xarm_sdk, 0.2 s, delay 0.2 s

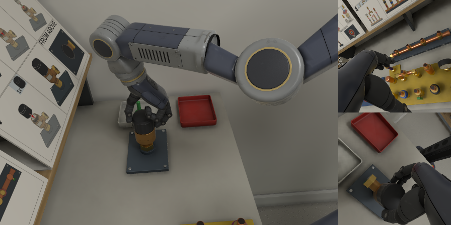R 482 -523 121, 33 -5 -94, -93 14 -34, 56, tips 15 10 125, 24 81 125, 6 81 126, -10 41 66, -22 40 59. L 425 -52 263, 0 0 -100, -100 0 0, 96, tips 15 12 123, 21 -106 124, 4 -106 125, -13 -107 122, -28 -104 102. Base. Camera 582 4 591, -23 -73 -65, -94 35 -6
right.set_servo_cartesian([482.0, -523.3, 121.0, -160.3, 0.1, -98.6])
right.set_gripper_position(494)
right.move_thumb(15.3, 10.5, 124.6)
right.move_index(24.3, 81.1, 125.3)
right.move_middle(6.2, 81.3, 125.7)
right.move_ring(-9.8, 40.5, 66.3)
right.move_little(-21.6, 39.6, 59.4)
left.set_servo_cartesian([425.0, -51.9, 263.1, 179.9, 0.1, -90.0])
left.set_gripper_position(850)
left.move_thumb(15.0, 12.0, 123.1)
left.move_index(21.1, -105.7, 124.2)
left.move_middle(4.0, -106.2, 125.3)
left.move_ring(-12.5, -106.9, 121.5)
left.move_little(-28.2, -104.4, 102.2)
base.move(0.0, 0.0, 0.0)

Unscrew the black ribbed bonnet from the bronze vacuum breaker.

right.set_servo_cartesian([483.1, -523.8, 120.8, -160.2, 0.0, -91.5])
right.set_gripper_position(343)
right.move_thumb(16.9, 38.3, 119.7)
right.move_index(22.9, 67.9, 123.9)
right.move_middle(6.2, 68.9, 122.5)
right.move_ring(-9.8, 40.6, 63.8)
right.move_little(-20.6, 39.6, 56.4)
base.move(0.1, 0.0, 0.0)
